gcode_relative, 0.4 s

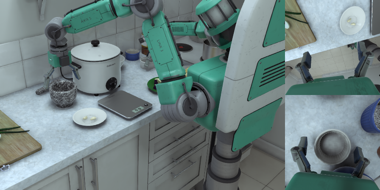R 764 -176 32, 24 25 -94, 71 -70 0, 116. L 438 519 233, 0 0 -100, 0 -100 0, 116. Base. Camera -709 1056 860, 68 -56 -48, -62 -78 2

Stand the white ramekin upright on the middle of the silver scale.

T1 G91 G1 X1.9 Y2.6 Z-7.6
